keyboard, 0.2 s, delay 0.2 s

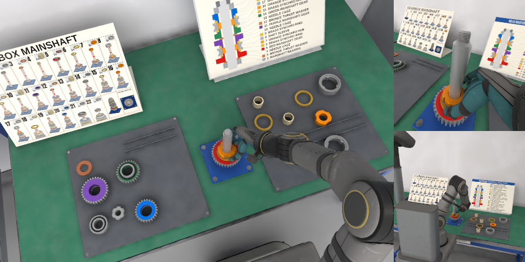R 43 907 361, -55 81 -19, -31 1 95, 38, tips 12 4 104, 13 74 105, 5 36 62. Base. Camera 983, -5 91 42, 100 5 0

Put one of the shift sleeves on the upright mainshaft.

> d42 r8 w5 e4 z17 thumb 0 -8 0 index 0 6 0
